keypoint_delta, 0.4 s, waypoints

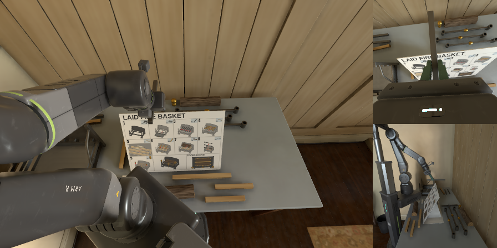R -118 460 374, 0 87 49, 100 0 1, 15. Base. Camera 809, 0 83 55, 100 0 0

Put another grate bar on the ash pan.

R431489506514498502485498501 B500500500
